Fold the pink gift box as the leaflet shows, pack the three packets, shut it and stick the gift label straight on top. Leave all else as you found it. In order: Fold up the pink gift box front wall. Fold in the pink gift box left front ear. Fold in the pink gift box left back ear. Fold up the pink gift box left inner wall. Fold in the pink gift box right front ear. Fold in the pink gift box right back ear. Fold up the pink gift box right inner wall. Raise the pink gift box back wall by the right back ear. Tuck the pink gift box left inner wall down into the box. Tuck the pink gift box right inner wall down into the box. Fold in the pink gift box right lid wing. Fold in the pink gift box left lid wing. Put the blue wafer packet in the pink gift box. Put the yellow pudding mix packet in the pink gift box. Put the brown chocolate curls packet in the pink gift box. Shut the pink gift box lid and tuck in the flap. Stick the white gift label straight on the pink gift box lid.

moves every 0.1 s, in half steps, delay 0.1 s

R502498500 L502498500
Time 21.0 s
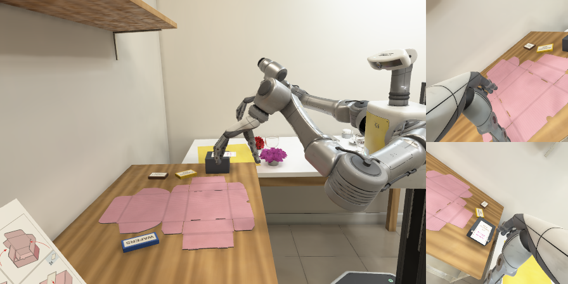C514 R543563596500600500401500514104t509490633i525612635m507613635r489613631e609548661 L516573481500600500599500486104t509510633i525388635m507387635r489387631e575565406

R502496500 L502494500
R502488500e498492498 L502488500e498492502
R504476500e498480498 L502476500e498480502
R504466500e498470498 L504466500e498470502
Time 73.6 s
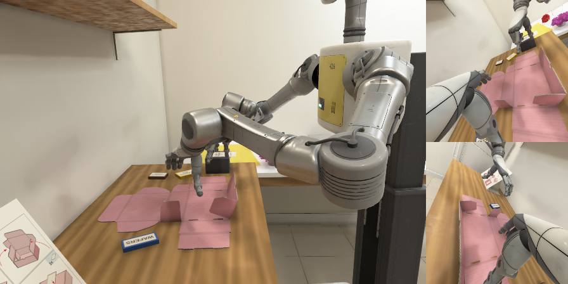C514 R501587531495600495434493425074t509489633i516611635m506547580r489544571e557562629 L478582456495599509548510413104t506537616i524360615m506364615r488359610e557544371

Lt502479512i494519512m501568464r501581460
Lt502486506i498514506m502531467r501543454
Li499506502m501508484
Lm501502493r501502490
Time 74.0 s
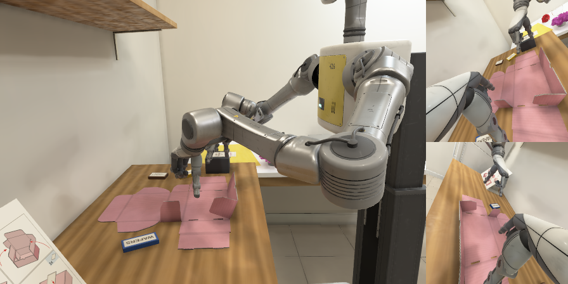C514 R501587531495600495434493425074t509489633i516611635m506547580r489544571e557562629 L478582456495599509548510413079t508513632i516385633m506451588r488455582e557544371

Lm500501496
Rt500502501i500499500 Lt501497501i500503501
R497500492500494500500 L502504496
R488502481502486500500t501503501i500499500 L503512490500498502500i500504501
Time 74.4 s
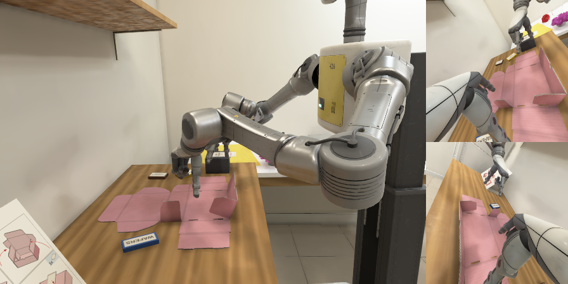C514 R501587531495600495434493425074t509489633i516611635m506547580r489544571e557562629 L478582456495599509548510413074t509510633i516388634m507453581r489457572e557544371

R482504474502482498500t500505501i499500500 L505516486502494502500t501497501i500503501
R481504472502480498500t500499500i500504499 L505516484t500492502i500510502m500500499r500500499
R483504471500478498500t500501500i500501499 L505516486502496500500t500499500i500503500
R484504473500478498500t500502500 L505516486502494500500t501498499i500503499
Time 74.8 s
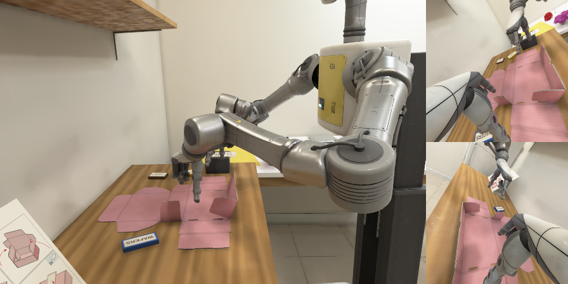C514 R498588527497600495442494419066t509494634i516606636m506547580r489544571e551560626 L479585453494599510550511414068t509506634i516392636m507453581r489457572e560546369

R482504474500480498500t500516502i500487503m500500498r500500498 L505516486500494502500t501497499i500500499
R482504474502480500500t500501500i500499500m501500500r500499500 L505516486500496502500t501498499i500503499m500500501
R482504474500480500500t500501499i500499499r500500501 L505514486502496502500t501497500i500505500
R482504474500480498500t499499500i500500499m500500501r500500501 L503516484502494500500t501496500i500505500
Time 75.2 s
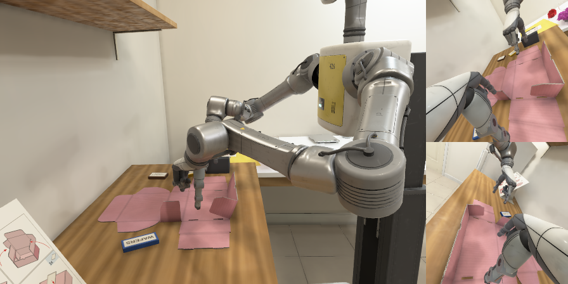C514 R493589520499600496458496410056t510502635i516601637m507547579r489544570e544557621 L479589450493599510553512416059t510501634i517398635m507453580r489457571e563547368

R482506474500480498500t500497499i500507498 L503516486502494500500t501495500i500506500
R481508472502480498500t500500499i500504499 L505516486500494502500t501495500i500505499
R481512470502480498500t500501499i500500499 L505516486500496502500t501496500i500505497
R481516468500480500500t501504500i500495500 L505516486502496502500t501495499i500504496
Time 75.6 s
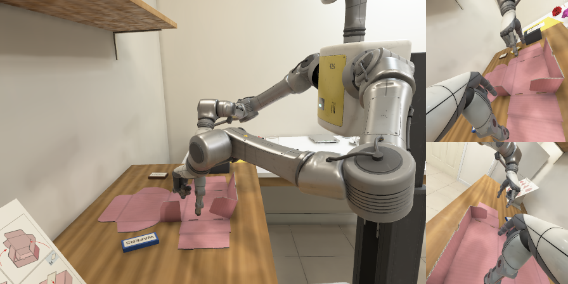C514 R489591514502600497472497404063t510498634i516607636m507547580r489544571e537554615 L479593446492599511557514419051t511496634i517406635m507453581r489457571e567549367

R481522470500482500500t501504500i500495500 L505516486502494500500t501496498i500504495
R483530471500486500500t500508501i500493501 L505516486t501495496i499504495
R486538473500490500500t501518500i501483501m500500497r500500497 L505518486502496502500t501496495i499505495
R490546475500494500500t500501500i500499500m500499500r500500501 L505522484502494502500t501495495i500505495
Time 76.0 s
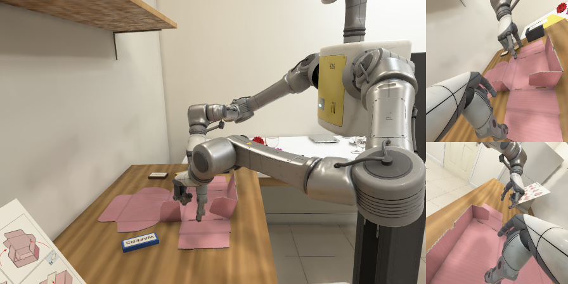C514 R484596507503600498485498401055t511503634i516600636m507547580r489544571e531554607 L480597443492599512559515421042t512490632i517412629m507453581r489457571e570550366

R492546479m500500501r500500501 L504526480502492502500t501496495i500505496
R493548485i499507499 L504530480502492500500t501495494i500504497
R495544488 L505534484i500504499
R497542490 L505536488500496502500t501497497i501504500
